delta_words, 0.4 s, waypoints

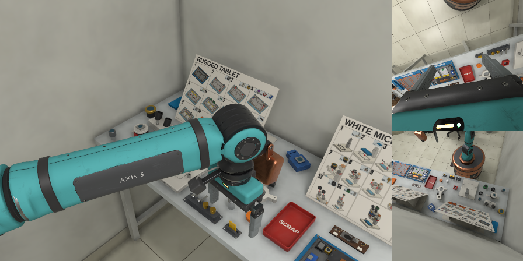R 61 612 480, 0 100 0, -64 0 77, 110. Base. Camera 934, -2 62 78, 100 3 0

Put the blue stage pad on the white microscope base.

R left 13 down 24 away 165 tipaway 0 B500500500
